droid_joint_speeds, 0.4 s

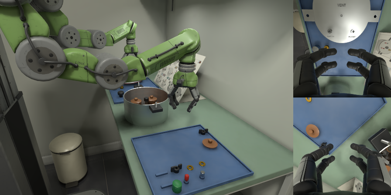R joints -11 11 47 50 126 140 0, 568 -102 131, -1 0 -100, -74 68 0, 43, tips 19 -30 147, 18 29 147, -18 29 146, -18 -29 147. L joints 38 22 48 36 131 133 -88, 503 531 154, 0 0 -100, 100 -1 0, 24, tips 18 20 131, 18 -20 131, -18 -20 131, -18 20 131. Torso joints 777. Base. Camera 225 -689 465, 28 87 -41, 95 -31 -1

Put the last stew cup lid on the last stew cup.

[0.39, 0.50, -0.46, -0.49, 0.48, -0.75, -1.35, 0.66, 0.000, 0.000, 0.000, 0.000, 0.000, 0.000, 0.000, 0.000, 0.000, 0.000, 0.000, 0.000, 0.00, 0.00, 0.00, 0.00, 0.00, 0.00, 0.00, 0.81, 0.000, 0.000, 0.000, 0.000, 0.000, 0.000, 0.000, 0.000, 0.000, 0.000, 0.000, 0.000, 0.000, 0.000, 0.000, 0.000]
